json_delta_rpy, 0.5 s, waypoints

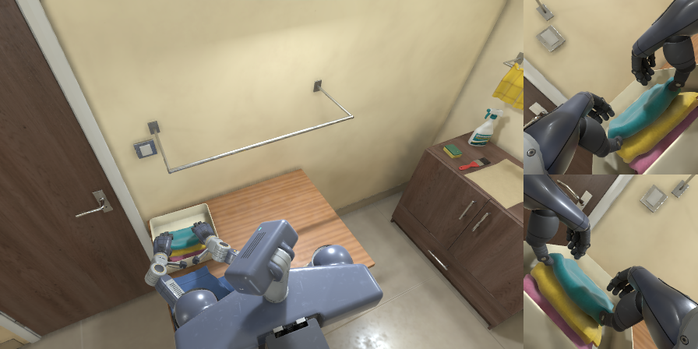R 593 161 887, 51 14 -85, 80 29 52, 40, tips 15 19 124, 21 75 125, 4 74 125, -13 74 122, -27 76 109. L 589 293 887, 52 -10 -85, -82 23 -53, 40, tips 15 -19 124, 21 -74 125, 4 -74 125, -13 -75 122, -28 -77 109. Base. Camera -284 152 2159, 65 -23 -72, -34 -94 0

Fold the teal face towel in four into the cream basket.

{"right": {"position": {"x": 0.4, "y": -0.4, "z": 0.2}, "rotation": {"roll": 0.0, "pitch": 0.1, "yaw": 0.0}, "grip": 0.41, "thumb": {"thumb_x": 0.2, "thumb_y": 0.4, "thumb_z": 0.0}, "middle": {"middle_x": 0.3, "middle_y": 0.7, "middle_z": 0.1}, "ring": {"ring_x": 0.0, "ring_y": 0.1, "ring_z": 0.0}, "little": {"little_x": 0.2, "little_y": -0.4, "little_z": -0.1}}, "left": {"position": {"x": -0.3, "y": -1.8, "z": -0.5}, "thumb": {"thumb_x": -0.1, "thumb_y": -0.2, "thumb_z": 0.0}, "index": {"index_x": -0.2, "index_y": -0.3, "index_z": -0.4}, "middle": {"middle_x": 0.0, "middle_y": 0.1, "middle_z": 0.0}, "ring": {"ring_x": 0.0, "ring_y": -0.1, "ring_z": 0.0}, "little": {"little_x": 0.1, "little_y": -0.1, "little_z": 0.0}}, "base": {"forward": 0.0, "left": -0.2, "turn_left": 0.0}}
